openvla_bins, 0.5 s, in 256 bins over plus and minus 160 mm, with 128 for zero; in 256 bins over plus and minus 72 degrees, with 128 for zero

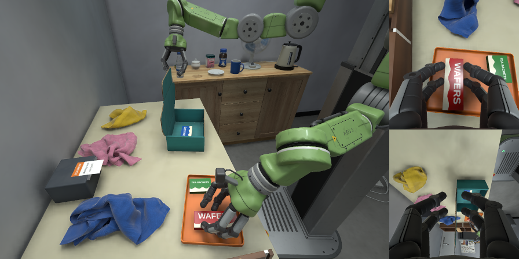R -89 -250 791, -8 98 17, 100 8 0, 28, tips 18 -22 147, 18 22 147, -18 22 147, -18 -21 147. L 39 206 433, -59 67 45, -2 -57 82, 34, tips 18 25 146, 18 -25 146, -18 -27 147, -18 27 147. Base. Camera 1179, 0 -82 -57

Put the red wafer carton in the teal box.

128 128 128 128 128 128 57 128 128 128 128 128 128 128 128 128 128 128 128 128 103 112 128 128 128 70 128 128 128 128 128 128 128 129 128 128 127 128 128 128 128
